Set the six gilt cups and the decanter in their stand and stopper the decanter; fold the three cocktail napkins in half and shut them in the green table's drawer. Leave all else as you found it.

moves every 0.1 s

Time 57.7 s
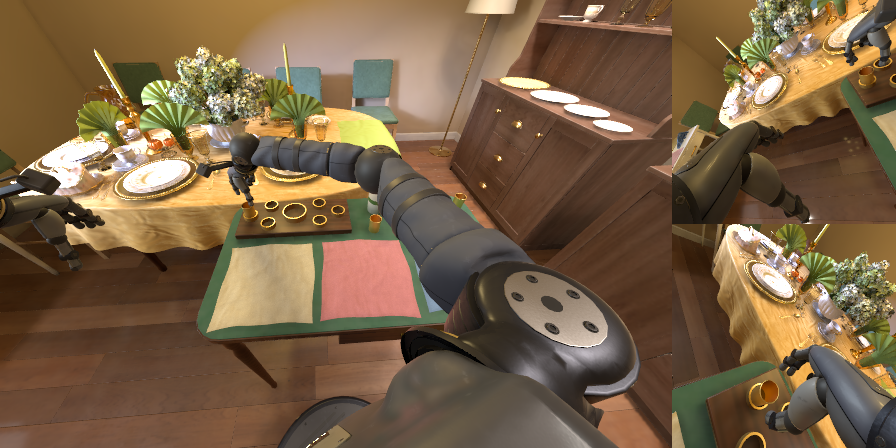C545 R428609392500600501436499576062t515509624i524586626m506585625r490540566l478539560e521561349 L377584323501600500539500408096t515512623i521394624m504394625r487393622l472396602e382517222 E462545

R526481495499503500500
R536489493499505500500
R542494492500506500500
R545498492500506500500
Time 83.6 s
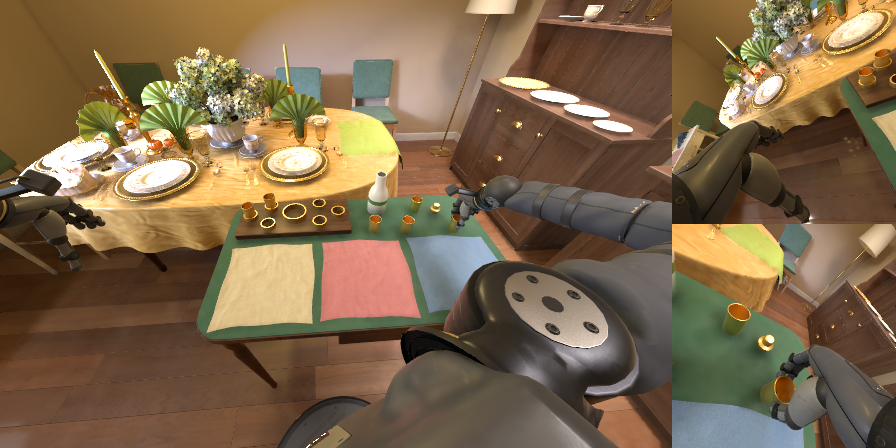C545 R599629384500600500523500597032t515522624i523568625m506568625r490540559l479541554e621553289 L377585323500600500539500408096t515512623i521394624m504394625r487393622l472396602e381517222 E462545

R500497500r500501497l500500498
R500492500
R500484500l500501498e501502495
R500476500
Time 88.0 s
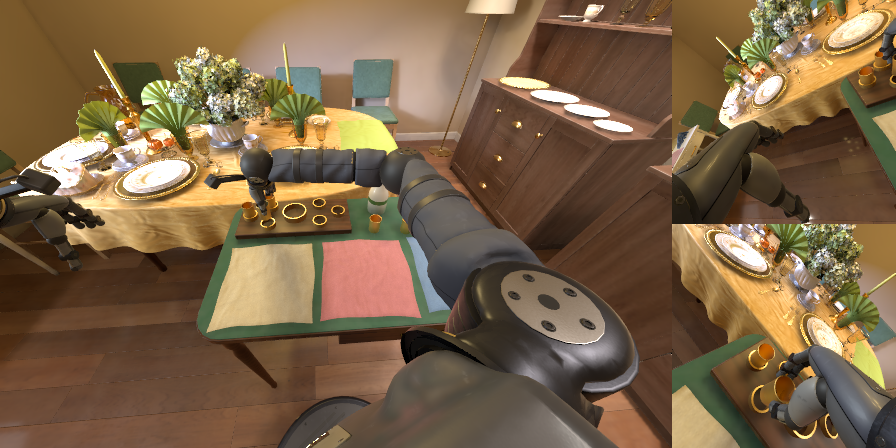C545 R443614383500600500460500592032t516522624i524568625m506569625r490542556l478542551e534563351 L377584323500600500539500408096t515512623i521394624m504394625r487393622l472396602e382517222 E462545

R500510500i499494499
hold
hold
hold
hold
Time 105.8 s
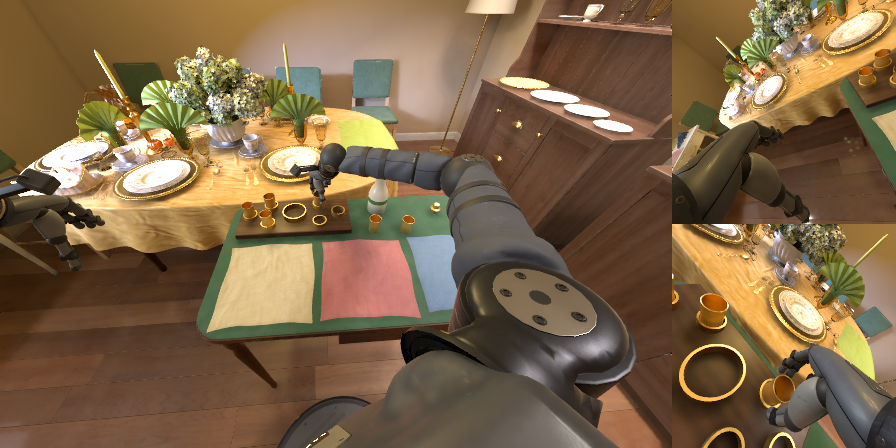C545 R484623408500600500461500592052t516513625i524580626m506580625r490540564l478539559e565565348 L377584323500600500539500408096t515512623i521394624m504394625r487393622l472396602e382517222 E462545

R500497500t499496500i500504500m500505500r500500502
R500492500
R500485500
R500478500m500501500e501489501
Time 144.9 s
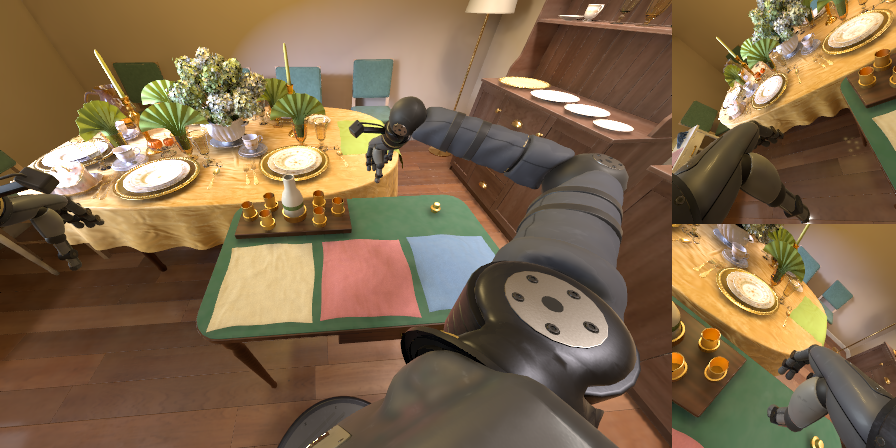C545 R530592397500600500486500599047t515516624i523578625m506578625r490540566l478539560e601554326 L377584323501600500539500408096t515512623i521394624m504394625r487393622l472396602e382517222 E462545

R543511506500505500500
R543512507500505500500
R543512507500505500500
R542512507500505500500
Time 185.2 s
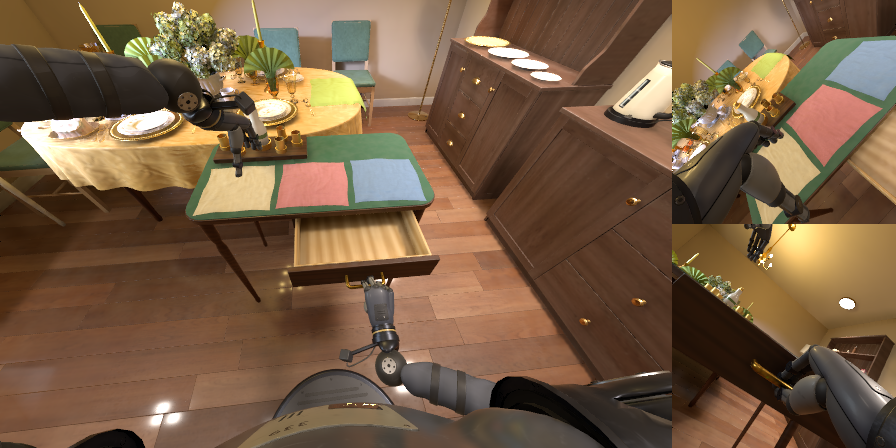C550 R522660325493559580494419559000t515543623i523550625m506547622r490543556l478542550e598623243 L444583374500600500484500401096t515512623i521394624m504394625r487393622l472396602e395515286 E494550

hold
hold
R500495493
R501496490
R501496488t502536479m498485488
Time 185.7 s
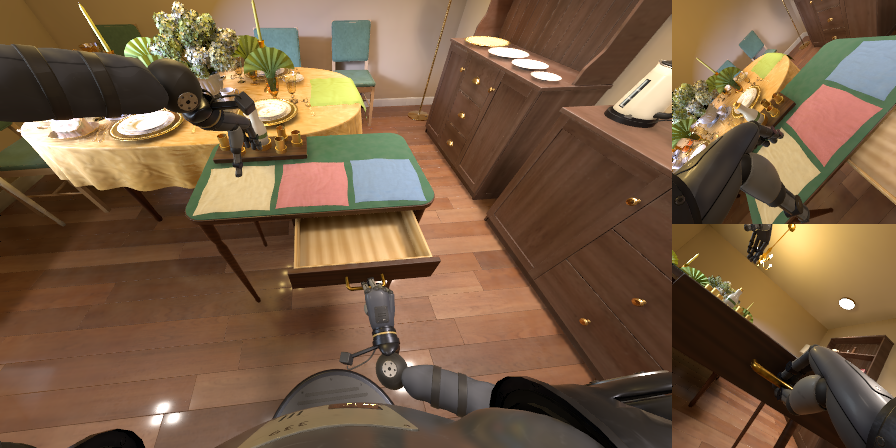C550 R522660323493559580494419559000t515543623i523550625m506547622r490543556l478542550e598623242 L444583374500600500484500401096t515512623i521394624m504394625r487393622l472396602e395515286 E494550

R501495489
hold
hold
R500496496
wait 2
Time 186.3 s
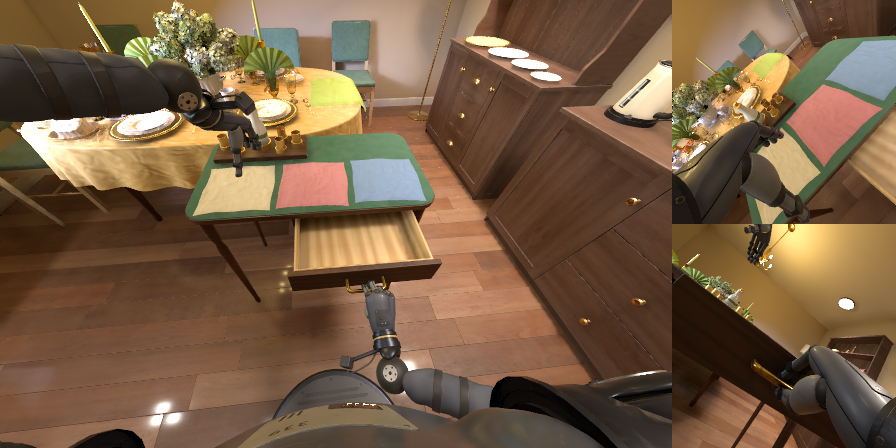C550 R522660322492559580494419559000t515543623i523550625m506547622r490543556l478542550e598623242 L444583374500600500484500401096t515512623i521394624m504394625r487393622l472396602e395515286 E494550

R501496493
R501496490
R501496489
R501496490
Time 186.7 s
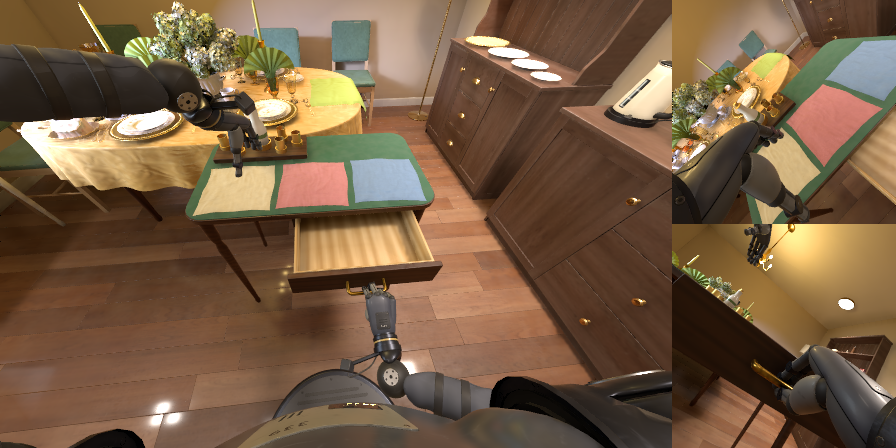C550 R523660320492559580494419559000t515543623i523550625m506547622r490543556l478542550e599623240 L444583374500600500484500401096t515512623i521394624m504394625r487393622l472396602e395515286 E494550

R501496492
hold
hold
hold
R501496493
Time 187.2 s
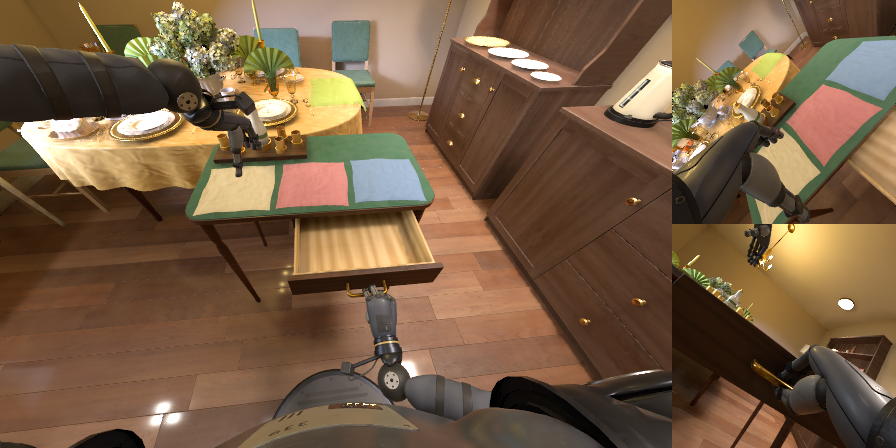C550 R523660318492559580494419559000t515543623i523550625m506547621r490543556l478542550e599622240 L444583374500600500484500401096t515512623i521394624m504394625r487393622l472396602e395515286 E494550

R501496490t502535480m498484488
R501496489
R501496490
R501496492
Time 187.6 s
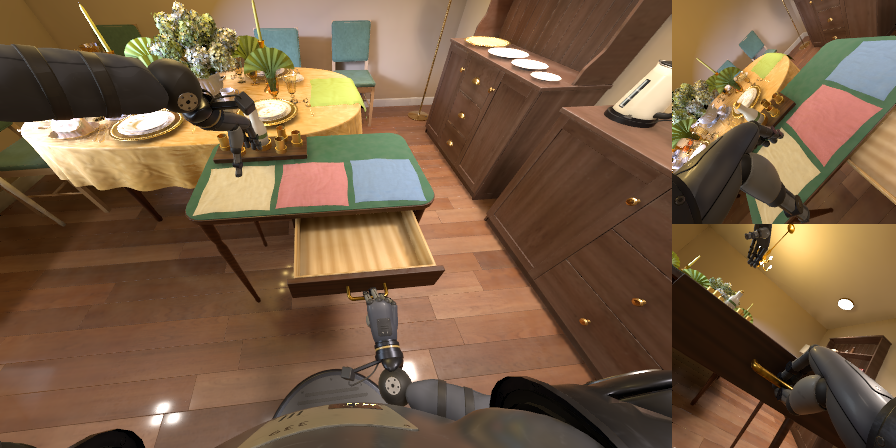C550 R523660316492559580494419559000t515542623i523550625m506547621r490543556l478542550e600622239 L444583374500600500484500401096t515512623i521394624m504394625r487393622l472396602e395515286 E494550

hold
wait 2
Rt500519492i497489495m499492494
Rt500499500i500499500m500499500
Rt500499500i500501500m500501500
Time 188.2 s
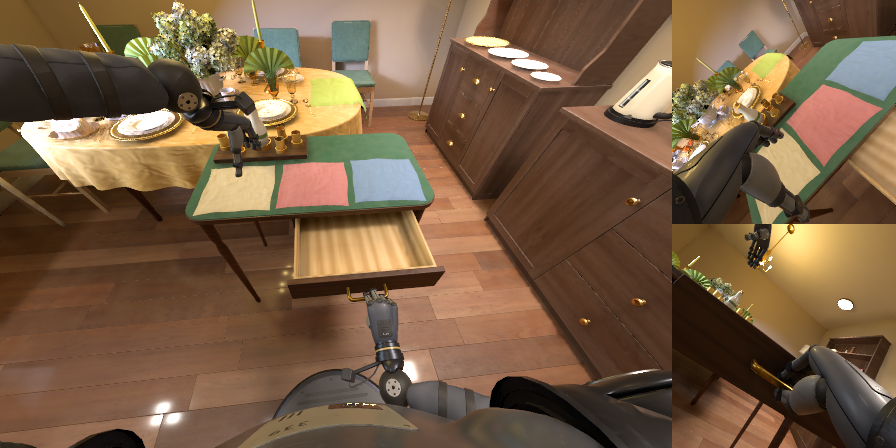C550 R523659315493559580494419559000t516540624i524552626m506548623r490543556l478542550e600622238 L444583374500600500484500401096t515512623i521394624m504394625r487393622l472396602e395515286 E494550

Rt500498500i500502500m500502500
Rt499498499i500503499m500503499
Rt499493500i501510500m500509500r500499502l500499501
Rt499485500i500517500m500517501r500497503l501498505
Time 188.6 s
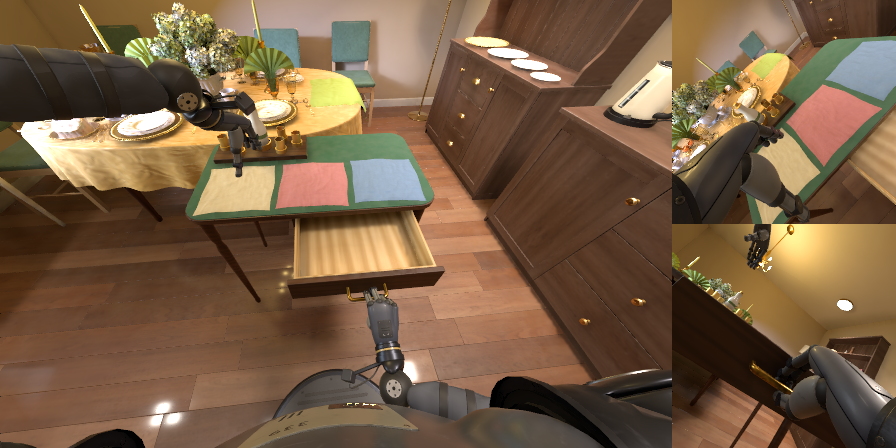C550 R523659315493559581494419558008t515534624i524558625m506556623r490542557l478541551e600622238 L444583374500600500484500401096t515512623i521394624m504394625r487393622l472396602e395515286 E494550

Rt500486500i500513500m500519501r500499505l500499504
Rt500493500m500511501r500499503l500500504
Rt500499500m500502501r500500502l501499504
Rr500500502
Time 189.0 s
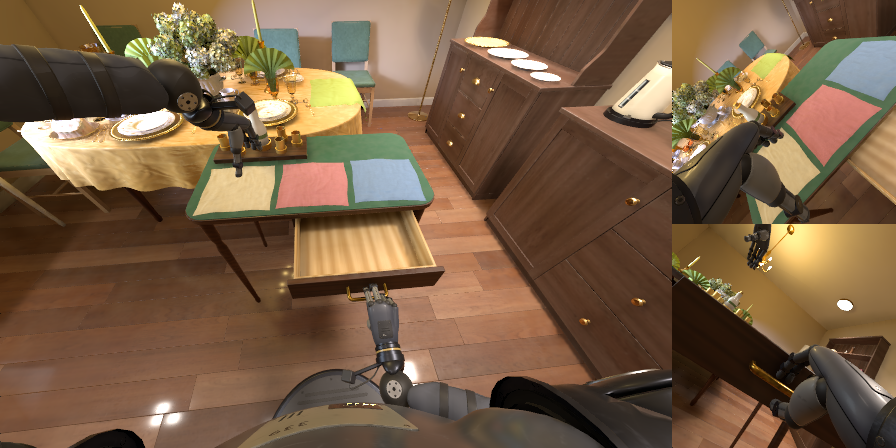C550 R523659315493559581494419559030t515524624i524568625m506570625r490541561l478540557e600622238 L444583374500600500484500401096t515512623i521394624m504394625r487393622l472396602e395515286 E494550

Rr500500502l501499503
Rr500500502
Rr500500502
Rr500500502l500500501
R500498498r500500502
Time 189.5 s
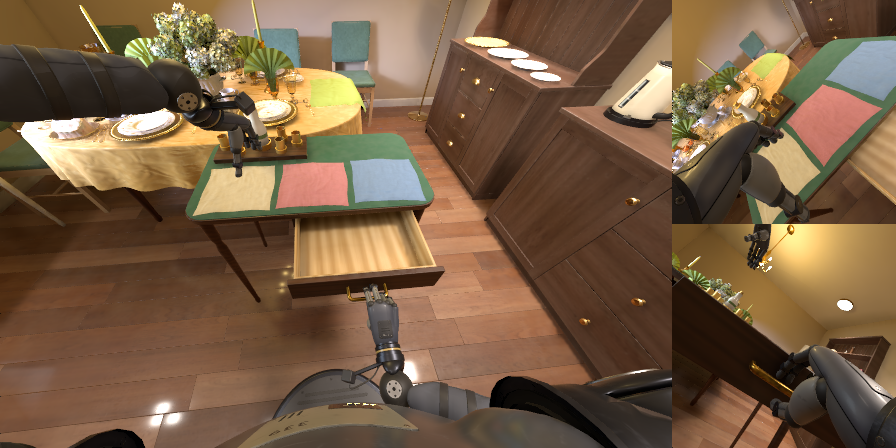C550 R523659315493559581494419559029t515525624i524568625m506569625r490541564l479539559e600622238 L444583374500600500484500401096t515512623i521394624m504394625r487393622l472396602e395515286 E494550

R500495494
R501493491
R501491488
R501489488
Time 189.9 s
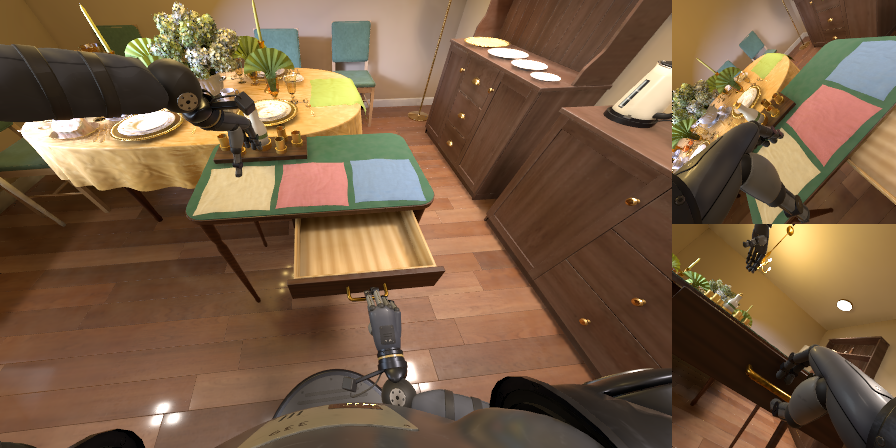C550 R523655310492559580494419559029t515525624i524568625m506569625r490541565l479539560e602620236 L444583374500600500484500401096t515512623i521394624m504394625r487393622l472396602e395515286 E494550

R501487492498500499500
R501485495495500499500
R501481497491500499500
R501478499489500499500e509493501
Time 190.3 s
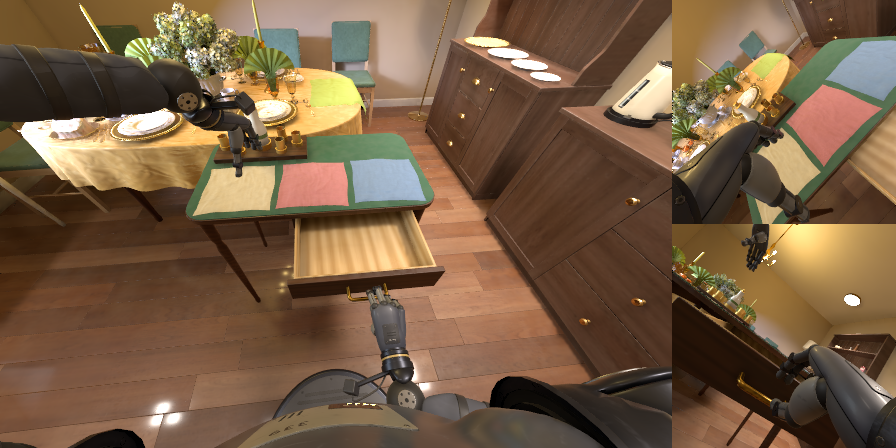C550 R524648308494567574493426567029t515525624i524568625m506569625r490541565l479539560e605618234 L444583374500600500484500401096t515512623i521394624m504394625r487393622l472396602e395515286 E494550

R501476500488500499500e508494503
R501475501488500499500e506496503
R501474501488500499500e503499504
R501474506488499499500e501501510
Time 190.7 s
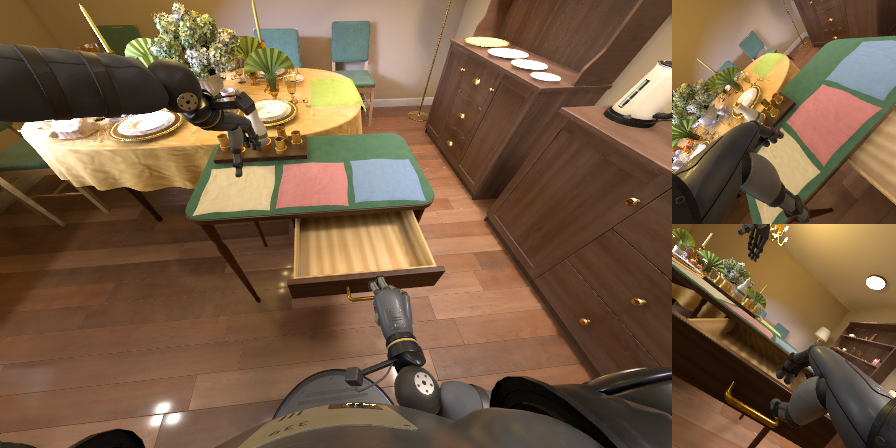C550 R524637308494580560492440579029t515525624i524568625m506568625r490541565l479539560e607616236 L444583374500600500484500401096t515512623i521394624m504394625r487393622l472396602e395515286 E494550

R501480508491498499500e500501513
R501490505495499499500e500500509
hold
hold
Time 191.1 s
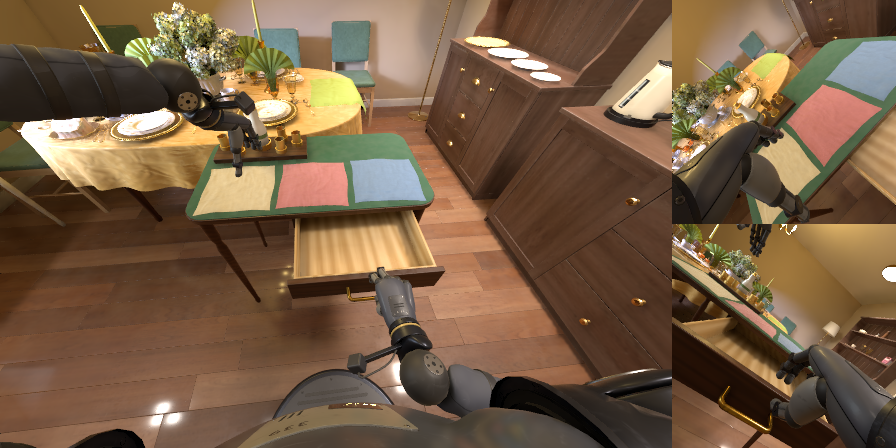C550 R525634310495584554490445583029t515525624i524568625m506569625r490541565l479539560e607616240 L444583374500600500484500401096t515512623i521394624m504394625r487393622l472396602e395515286 E494550

R500500500
hold
L499500500
L496498500500499500500
L491496499500497499500
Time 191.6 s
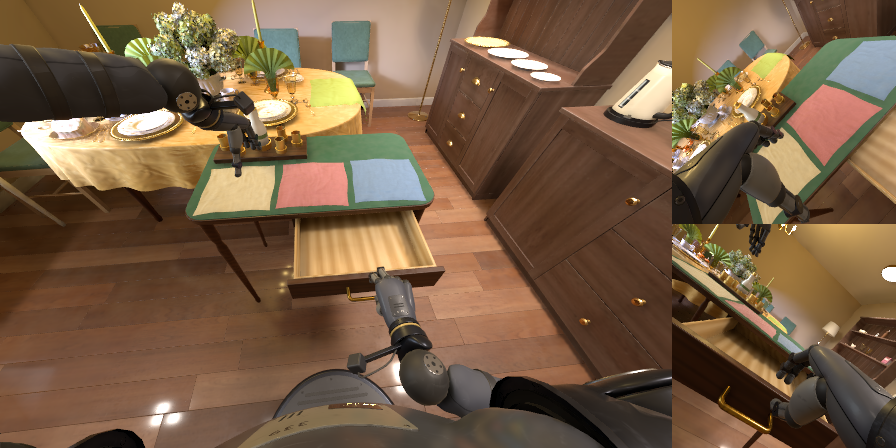C550 R525634310495584554490445583029t515525624i524568625m506569625r490541565l479539560e607616240 L443582374500600500485500401096t515512623i521394624m504394625r487393622l472396602e394515286 E494550

L485493497501495498500
L478491496501494498500e491493486
L472489494501493497500e490491483
L467487492501490496500e487492479
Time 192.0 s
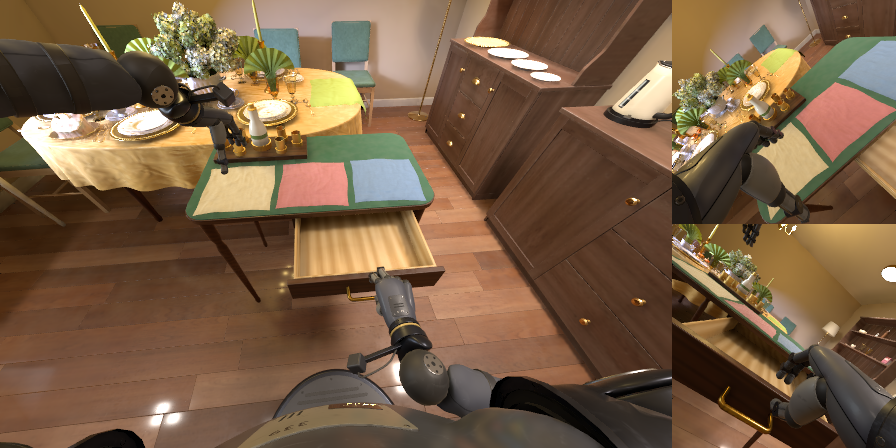C550 R525634310494584555490445583029t515525624i524568625m506569625r490541565l479539560e607616240 L434579373504600501494502400096t515512623i521394624m504394625r487393622l472396602e390512280 E494550

L462486490501488495500e485492475
L459486487501487493500e483494472
L457485484501486491500e481496468
L456486481501485490500e480498465
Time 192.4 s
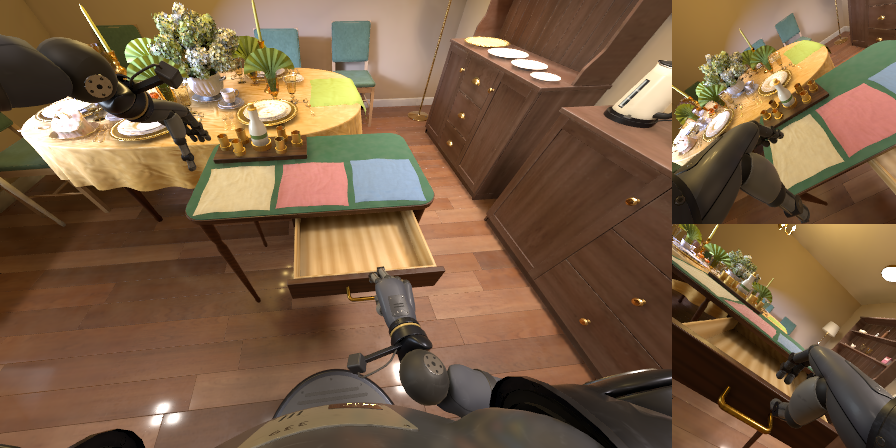C550 R525634310494584555490445583029t515525624i524568625m506569625r490541565l479539560e607616240 L417572367514599505514503401096t515512623i521394624m504394625r487393622l472396602e382510267 E494550

L456488477501485488500e480501462
L458492475501484485500e480506460
L463495473502484483500e480511459
L468498472502484481500e480516459
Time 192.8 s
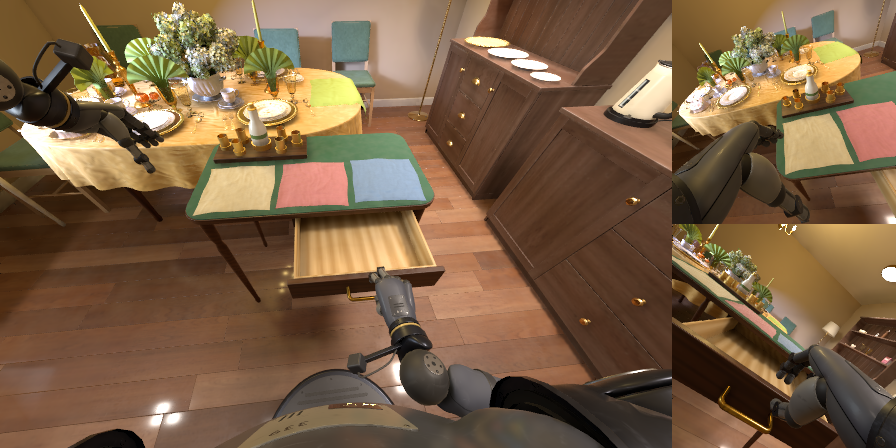C550 R525633310494584554490445583029t515525624i524568625m506568625r490541565l479539560e607616240 L399568357534593513538499408096t515512623i521394624m504394625r487393622l472396602e373512250 E494550

L474503472501485478500e481522461
L481507474501487477500e482528464
L489510477501489477500e484533467
L496514480501492478500e486537472
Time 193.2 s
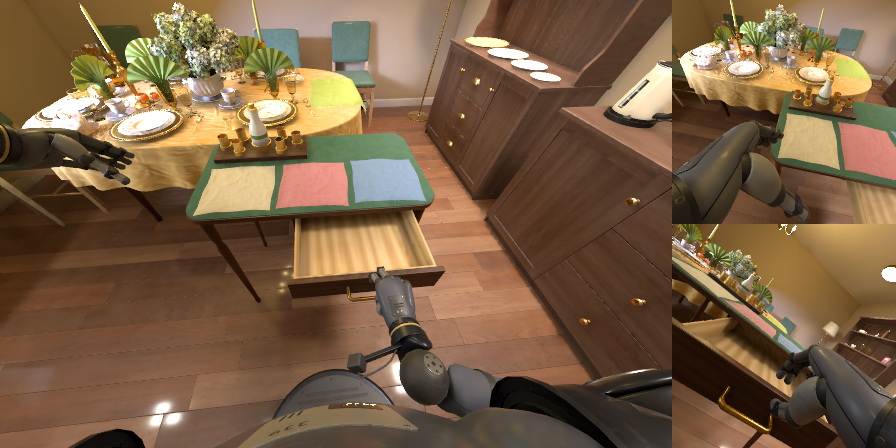C550 R525634310494584555490445583029t515525624i524568625m506569625r490541565l479539560e608616240 L391570346560576525554485417096t515512623i521394624m504394625r487393622l472396602e365525233 E494550

L501517483500495480500e488542479
L505520487500499485500e491544487
L509524491499503492500e493547492
L500500500500500500500e500500500
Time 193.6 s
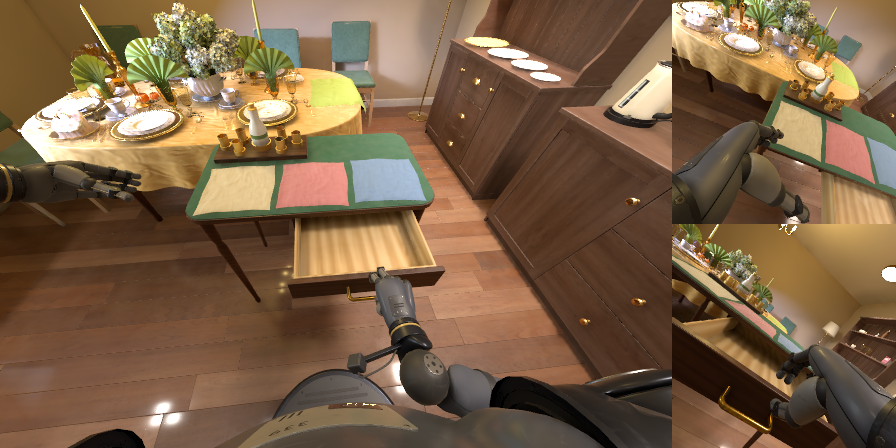C550 R525634310495584555490445583029t515525624i524568625m506569625r490541565l479539560e608616240 L394578340575560527551473419096t515512623i521394624m504394625r487393622l472396602e361545226 E494550

hold
L500494501
hold
R499500500
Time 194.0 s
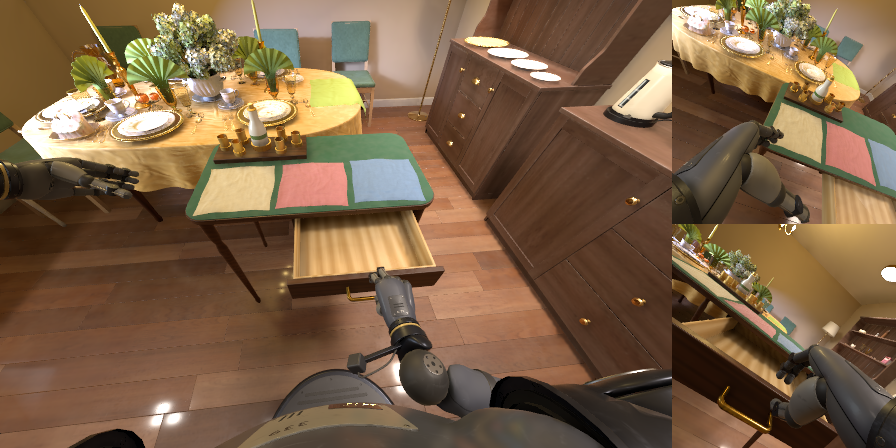C550 R525634310494584555490445583029t515525624i524568625m506569625r490541565l479539560e607616240 L393575341574561529553474419096t515512623i521394624m504394625r487393622l472396602e361539227 E494550

Rt500498500i500502500m500502500
R500500503t500490500i500510500m500511500
R500500508t500485500i500516500m500516500
R499500517i500513500
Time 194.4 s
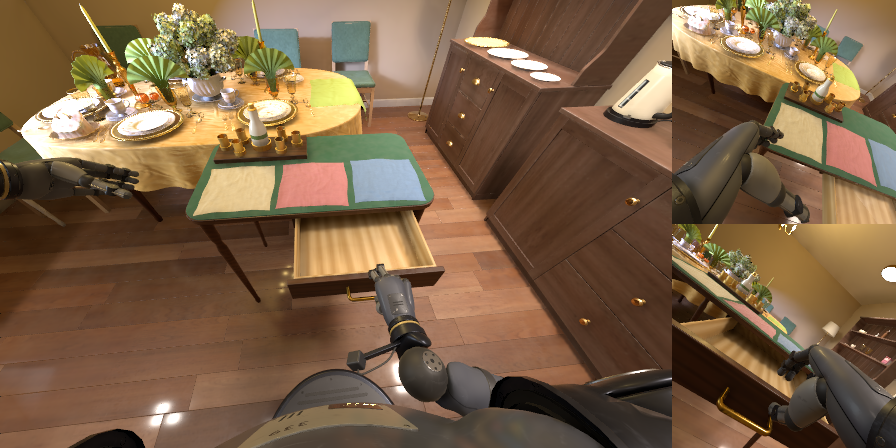C550 R525634312495584555490445583047t515516624i524578625m506578625r490541565l479539560e607617241 L393576341574561529553474419096t515512623i521394624m504394625r487393622l472396602e361539227 E494550

R497500525
R497498530498499500500
R499494534494499499500e495502533
R501490534490498498500e497498540
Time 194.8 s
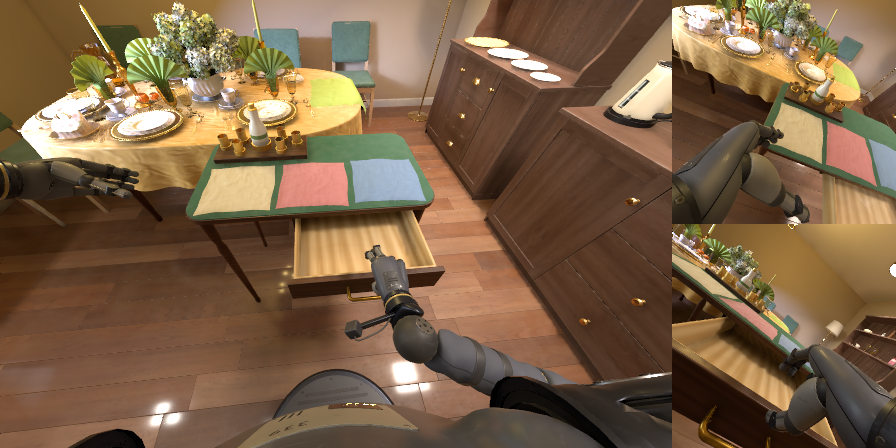C550 R524633325495586551489449585060t515509624i524584625m506585625r490541565l479539560e604618251 L393576341574561529553474419096t515512623i521394624m504394625r487393622l472396602e361539227 E494550

R502488532487496498500
R502486530485496498500
R502485529485496498500
R501482529486496498500
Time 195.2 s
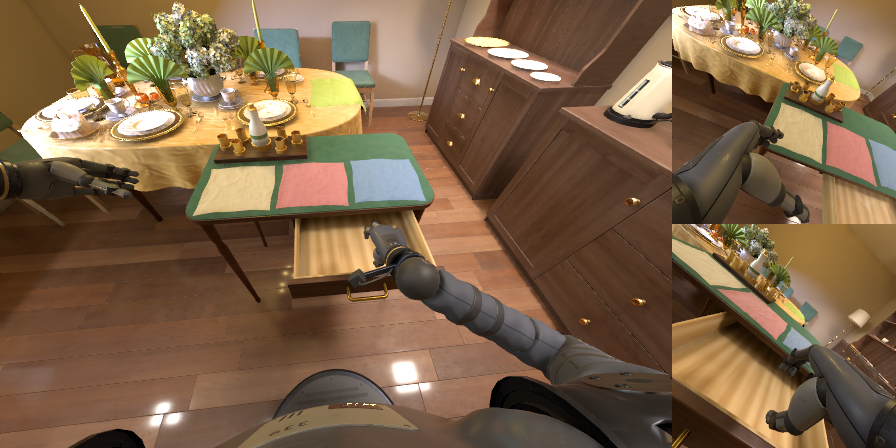C550 R525627338495595531483468593060t515509624i524584625m506585625r490541565l479539560e602615269 L393576341574561529553474419096t515512623i521394624m504394625r487393622l472396602e361539227 E494550

R500476531486496498500
R499471532487495498500
R499468531488495497500e486477545
R499469527489495498500
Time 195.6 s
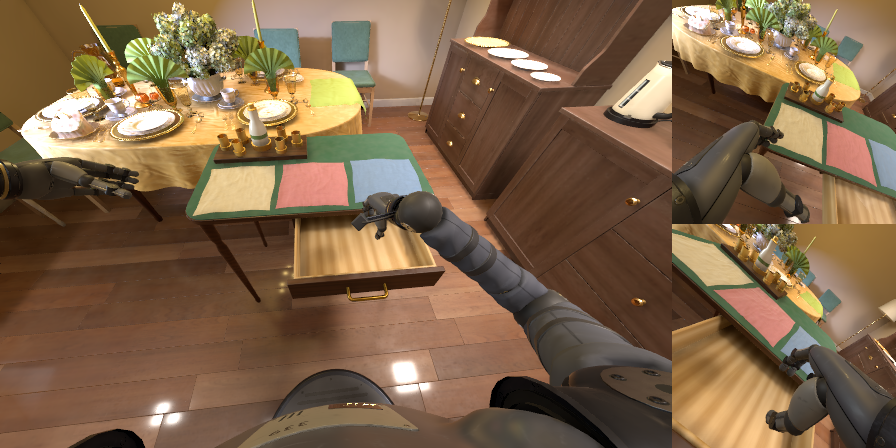C550 R525615351498599512475488596061t515509624i524584625m506585625r490541565l479539560e596607289 L393576341574561529553474419096t515512623i521394624m504394625r487393622l472396602e361539226 E494550

R499473523491496498500
R499480518493497498500
R499487512496498499500
R500493507498499500500
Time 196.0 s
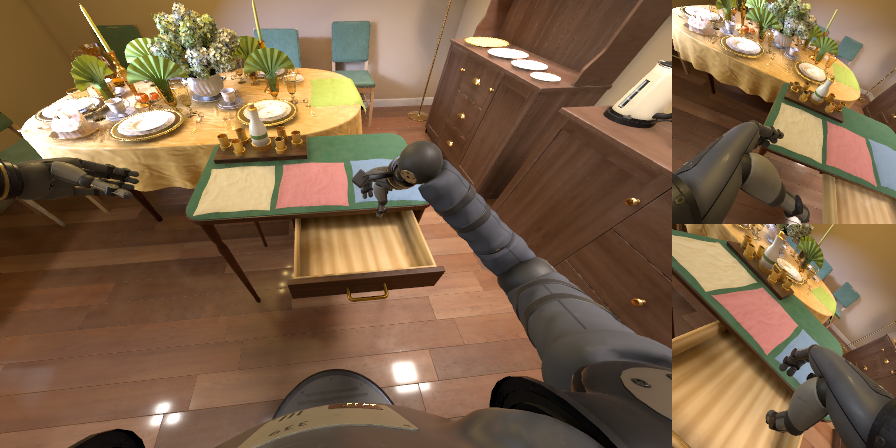C550 R524606359500600501470500595061t515509624i524585625m506585625r490541565l479539560e591600300 L393576341574561529553474419096t515512623i521394624m504394625r487393622l472396602e362539226 E494550

hold
hold
hold
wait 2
L500501499
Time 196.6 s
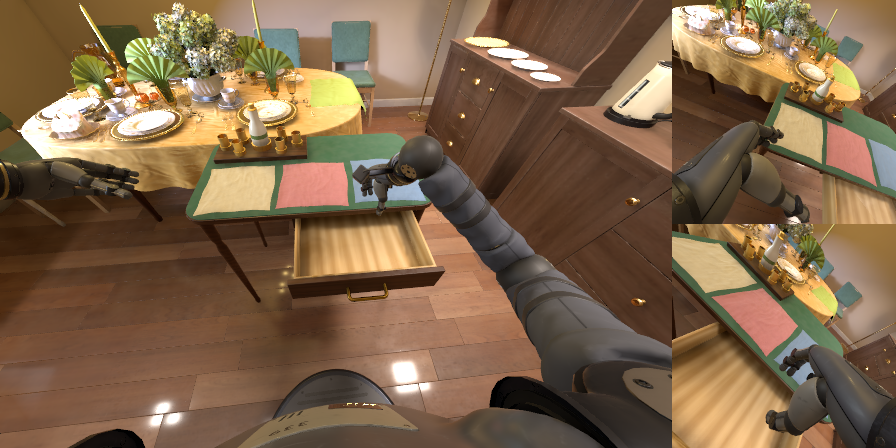C550 R524606359500600500470500595061t515509624i524585625m506585625r490541565l479539560e591600301 L393576341574561529553474419096t515512623i521394624m504394625r487393622l472396602e361539227 E494550

L499504498500501501500e499507498
L498508497500502502500e498514498
L497512497499503503500e498516500
L498516496499504504500e498521501
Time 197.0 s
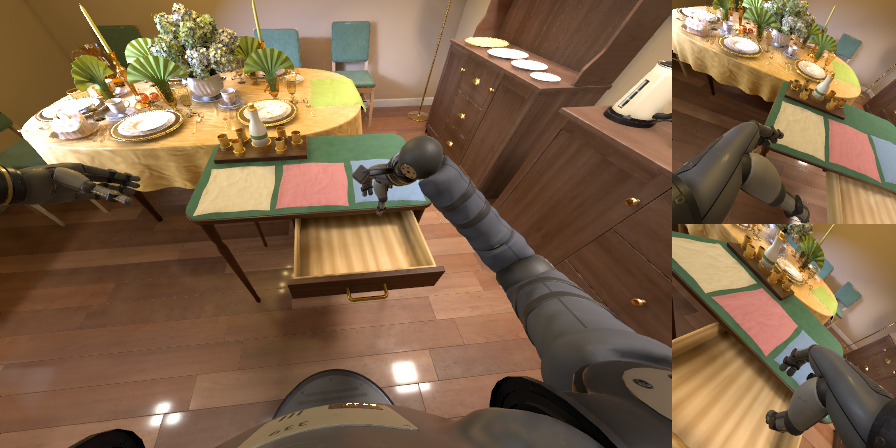C550 R524606359500600500470500595061t515509624i524585625m506585625r490541565l479539560e591600301 L392579340573564526551475418096t515512623i521394624m504394625r487393622l472396602e361544226 E494550

L501520497499505505500e497527503
L506521499499507506500e500531507
L510524502498509508500e500536513
L515525505498511509500e502536518
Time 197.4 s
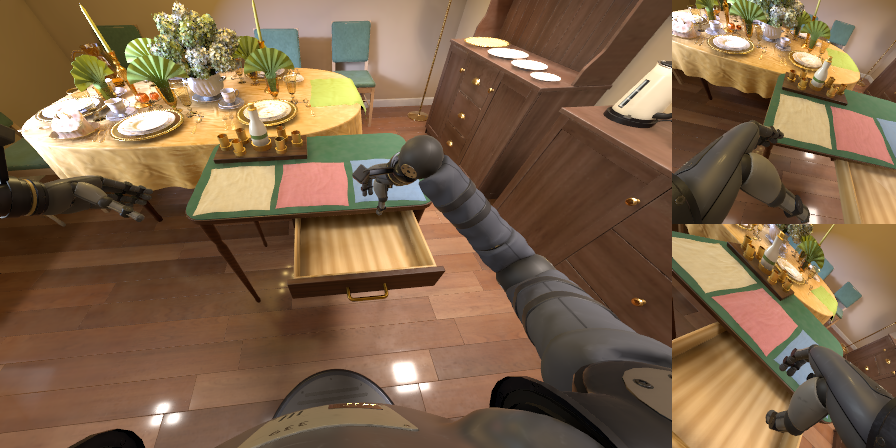C550 R524605359500600500470500595061t515509624i524585625m506585625r490541565l479539560e591599301 L394589339569571517545478413096t515512623i521394624m504394625r487393622l472396602e360558229 E494550

R500500500 L522522509499513510500e504533524
L528520513500514511500e506530529
L532516516500515513500e509528536
L535511518501516515500e512524541
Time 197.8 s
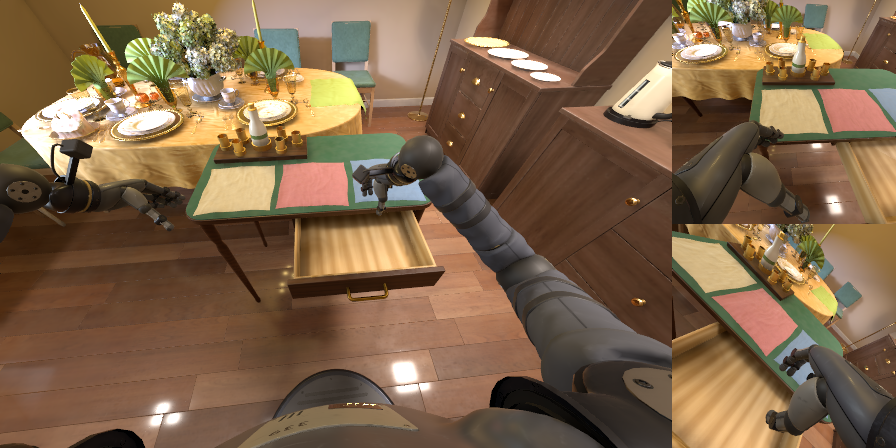C550 R524605359500600500470500595061t515509624i524585625m506585625r490541565l479539560e591600301 L405598344558582503529483406096t515512623i521394624m504394625r487393622l472396602e363572242 E494550

L537505520502517516500e514516544
L538499521502516517500e516510546
L536493520503515518500e517503545
L534489518504514518500e517497541
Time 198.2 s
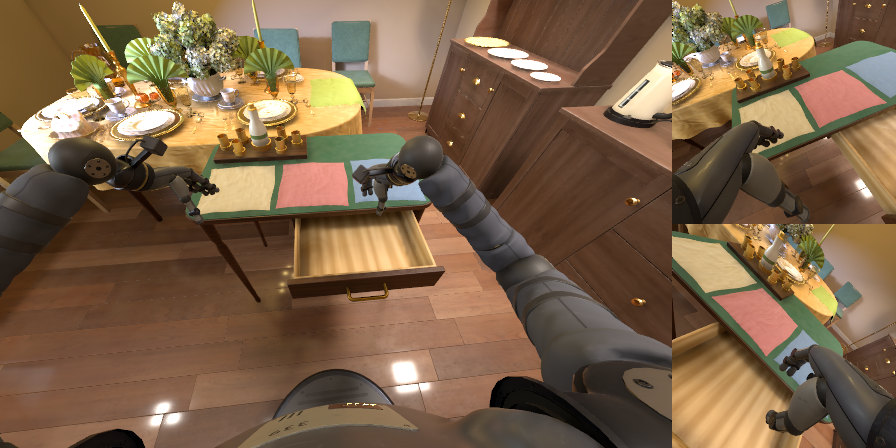C550 R524605359500600500470500595061t515509624i524585625m506585625r490541565l479539560e590599301 L420599352534594494507491401096t515512623i521394624m504394625r487393622l472396602e370576262 E494550

L530487516505512517500e517493537
L526486514505510516500e516492532
L521486511504508514500e514491527
L517487509504506512500e512492521
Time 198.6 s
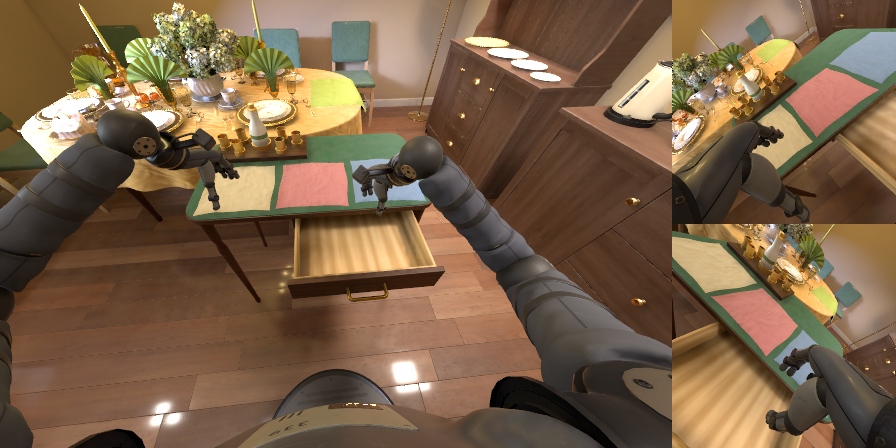C550 R524606359500600500470500595061t515509624i524585625m506585625r490541565l479539560e590599301 L431593359509600497493498400096t515512623i521394624m504394625r487393622l472396602e377573277 E494550

L512490506503504508500e509493515
L507494503502502505500
L502497501501501502500
hold
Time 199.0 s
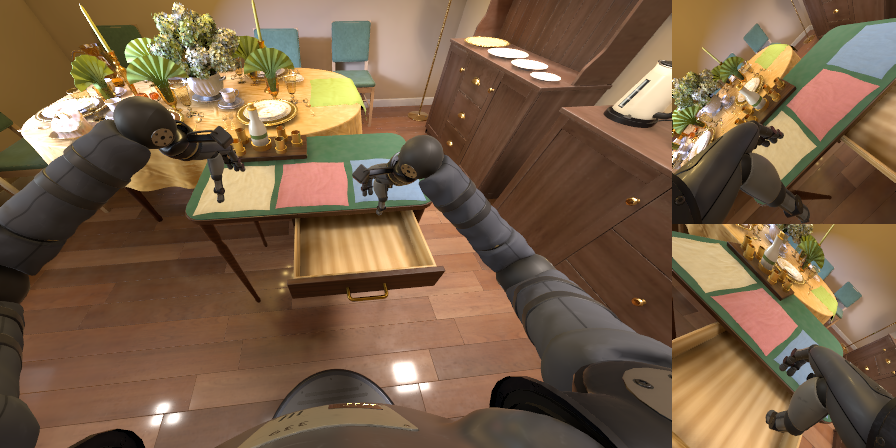C550 R524605359500600500470500595061t515509624i524585625m506585625r490541565l479539560e590599301 L434590361500600500489500401096t515512623i521394624m504394625r487393622l472396602e380571281 E494550

hold
hold
hold
Li501500500r500505501
Lm501500500r500528499l501515506
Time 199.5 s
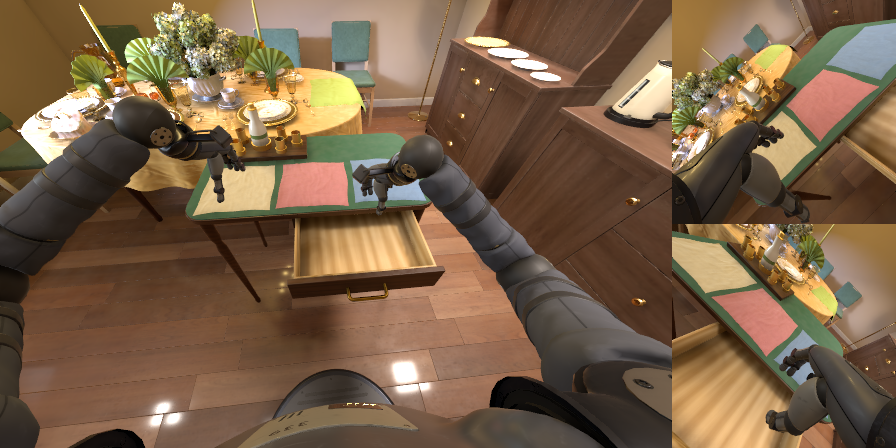C550 R524605359500600500470500595061t515509624i524585625m506585625r490541565l479539560e590599301 L434590361500600500489500401096t515512623i522394624m504394625r488397622l472396602e380571281 E494550

Li502500500m502500500r501560477l505546502
Lr502558452l507563477
Lr505533448l506546454
Lr503507469l504518458
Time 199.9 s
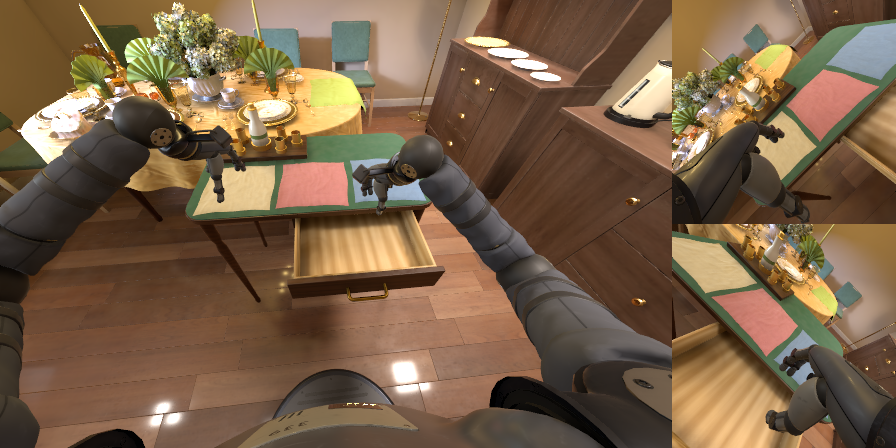C550 R524605359500600500470500595061t515509624i524585625m506585625r490541565l479539560e590599301 L434590361500600500489500401096t515512623i523394624m506394625r490460572l478463572e380571281 E494550

Lr500500489l500500480
Lr500500497l501500496
Lr499500498l501499497 B502500500
Ll501500498 B512500500
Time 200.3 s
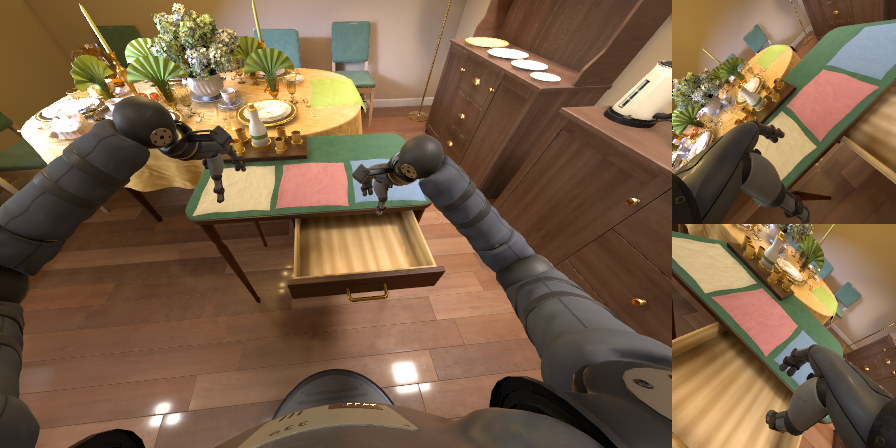C550 R524605360500600500470500595061t515509624i524585625m506585625r490541565l479539560e590600301 L434590361500600500489500401096t515512623i523394624m506394625r490460566l479461561e380571281 E494550

B527500500
B541500501
B551500501
B555500500
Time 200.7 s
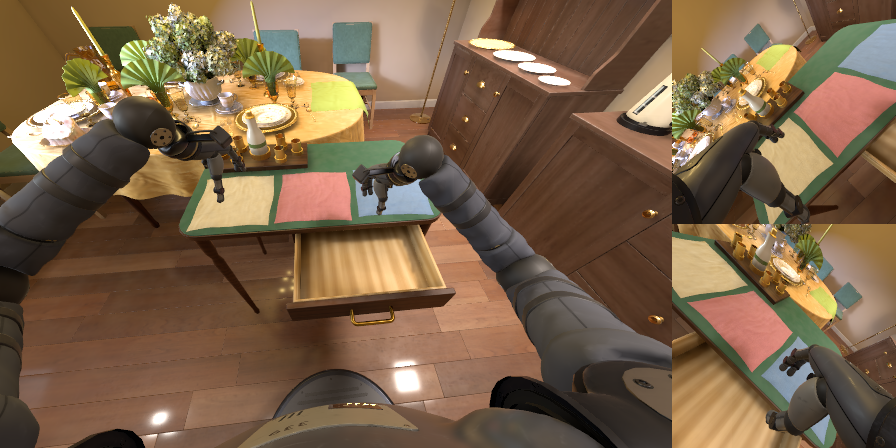C550 R524605359500600500470500595061t515509624i524585625m506585625r490541565l479539560e591599297 L434590361500600500489500401096t515512623i523394624m506394625r490460566l479461560e380571278 E494550

B553500500
B546500501
B535500501
B521500500
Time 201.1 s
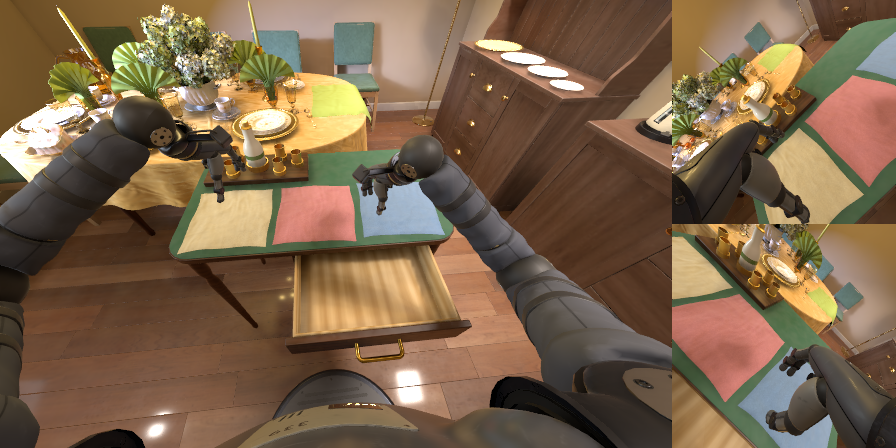C550 R524606359500600499470500595061t515509624i524585625m506585625r490541565l479539560e591599299 L434591360500600500489500401096t515512623i523394624m506394625r490460566l479461560e380571279 E494550

hold
hold
hold
hold
